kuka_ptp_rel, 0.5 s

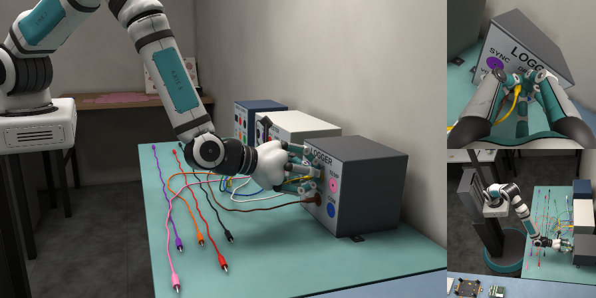R joints 46 50 104 -50 -55 129, 652 -393 116, 96 -10 -28, -18 -94 -30, 4, tips 0 -8 141, 10 -3 144, 4 6 141, -5 13 145, -11 -10 144. Torso joints 666. Base. Camera 217 -1003 393, 33 90 -29, 94 -35 -1

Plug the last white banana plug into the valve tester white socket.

PTP_REL {A1 1.47, A2 -4.98, A3 5.81, A4 -0.87, A5 0.12, A6 -0.75}
GRIP(32.1)
SET_thumb({thumb_x 0.0, thumb_y -9.8, thumb_z 4.6})
SET_index({index_x 14.0, index_y -4.9, index_z 6.3})
SET_middle({middle_x 8.2, middle_y 11.5, middle_z 6.5})
SET_ring({ring_x -10.4, ring_y 12.7, ring_z 7.2})
SET_little({little_x -15.8, little_y -2.7, little_z 6.0})
